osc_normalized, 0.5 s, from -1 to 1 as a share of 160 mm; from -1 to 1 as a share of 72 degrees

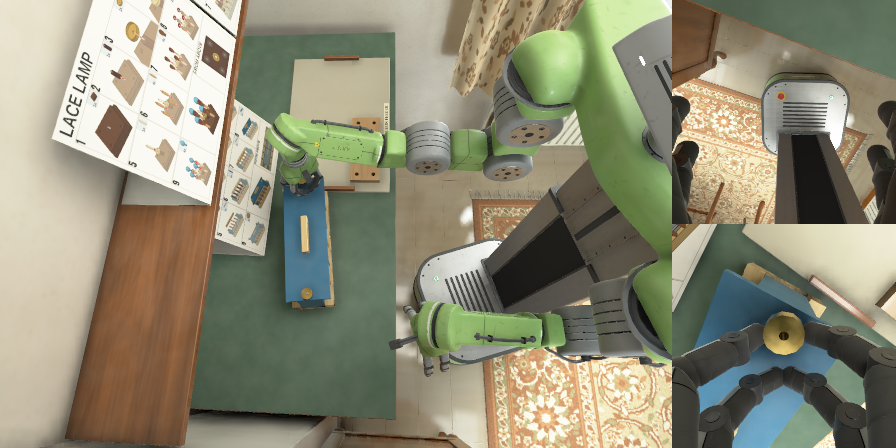R 544 -349 163, 0 0 -100, -95 -30 0, 22, tips 18 -19 146, 18 20 146, -18 4 146, -18 -6 146. L 374 119 178, 1 0 -100, 0 -100 0, 126, tips 18 74 147, 18 -74 147, -18 -74 147, -18 74 147. Base. Camera 514 168 1213, -2 -34 -94, -96 27 -8

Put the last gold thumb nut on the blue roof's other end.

[0.001, 0.002, -0.052, 0.000, 0.000, 0.000, 0.88, 0.000, 0.000, 0.000, 0.000, 0.000, 0.000, 0.000, 0.000, 0.000, 0.000, 0.000, 0.000, 0.000, 0.000, 0.000, 0.000, 0.000, 0.000, -1.00, 0.000, 0.000, 0.000, 0.000, 0.000, 0.000, 0.000, 0.000, 0.000, 0.000, 0.000, 0.000, 0.000, 0.000, 0.000]
